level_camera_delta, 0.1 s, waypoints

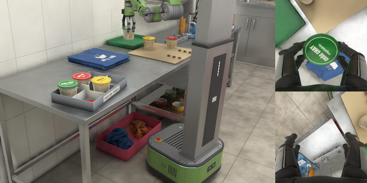R 523 401 2331, 0 100 0, -94 0 -35, 126, tips 18 -74 147, 18 74 147, -18 74 147, -18 -74 147. L -52 424 2037, 0 100 1, 35 1 -94, 76, tips 19 48 147, 18 -44 146, -18 -43 146, -18 44 146. Base. Camera 610, 1 40 91, 100 -2 0

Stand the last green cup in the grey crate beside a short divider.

R500500500500499500500i500500500m500500500 L447500422498499501485t500485499i500527496m500527495r500472495 B500500500
